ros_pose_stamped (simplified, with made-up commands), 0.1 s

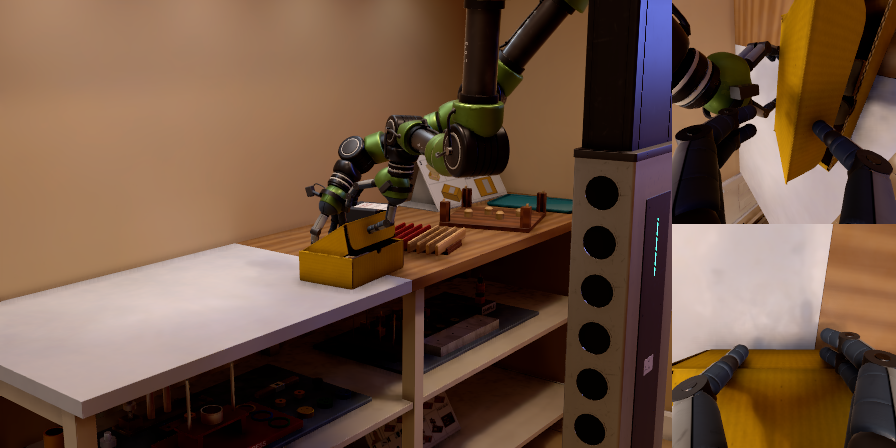R 635 34 66, 28 2 -96, 19 -98 3, 79, tips 0 -49 146, 12 48 146, -12 47 147. L 503 44 157, 73 7 -68, -68 -7 -73, 62, tips 0 41 145, 12 -38 147, -12 -38 146. Base. Camera -747 1604 563, 64 -74 -21, -76 -65 -1
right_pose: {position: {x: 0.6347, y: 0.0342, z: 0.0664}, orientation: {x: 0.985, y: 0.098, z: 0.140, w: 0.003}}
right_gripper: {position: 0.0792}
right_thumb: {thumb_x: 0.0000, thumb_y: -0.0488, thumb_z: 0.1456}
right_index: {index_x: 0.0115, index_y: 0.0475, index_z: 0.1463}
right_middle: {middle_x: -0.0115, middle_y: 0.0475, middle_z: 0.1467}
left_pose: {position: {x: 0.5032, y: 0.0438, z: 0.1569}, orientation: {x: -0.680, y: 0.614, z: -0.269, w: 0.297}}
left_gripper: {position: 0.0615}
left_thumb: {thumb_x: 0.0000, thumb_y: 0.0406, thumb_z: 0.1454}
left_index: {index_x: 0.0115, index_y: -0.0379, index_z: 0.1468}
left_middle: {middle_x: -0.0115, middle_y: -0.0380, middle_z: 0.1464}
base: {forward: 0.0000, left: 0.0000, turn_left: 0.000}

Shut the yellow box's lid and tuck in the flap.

right_pose: {position: {x: 0.6329, y: 0.0337, z: 0.0633}, orientation: {x: 0.985, y: 0.099, z: 0.139, w: 0.004}}
right_gripper: {position: 0.0789}
right_thumb: {thumb_x: 0.0000, thumb_y: -0.0485, thumb_z: 0.1457}
right_index: {index_x: 0.0115, index_y: 0.0479, index_z: 0.1463}
right_middle: {middle_x: -0.0115, middle_y: 0.0460, middle_z: 0.1469}
left_pose: {position: {x: 0.5035, y: 0.0440, z: 0.1506}, orientation: {x: -0.679, y: 0.613, z: -0.271, w: 0.301}}
left_gripper: {position: 0.0510}
left_thumb: {thumb_x: 0.0000, thumb_y: 0.0348, thumb_z: 0.1444}
left_index: {index_x: 0.0115, index_y: -0.0332, index_z: 0.1458}
left_middle: {middle_x: -0.0115, middle_y: -0.0333, middle_z: 0.1460}
base: {forward: 0.0001, left: -0.0001, turn_left: 0.000}
